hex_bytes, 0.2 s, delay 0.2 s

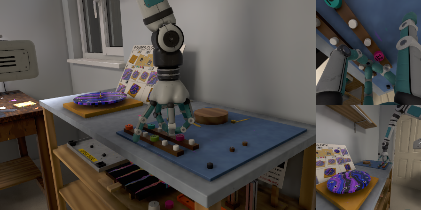R 25 253 687, 1 100 0, 60 0 -80, 16, tips 0 -16 132, 100 -33 140, 9 13 132, -9 13 132, -94 -30 143. Base. Camera 295, -1 24 97, 100 4 0

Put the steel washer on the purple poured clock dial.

8425527AB800800800FF6800800800800800800800800800800800800800800800800800800
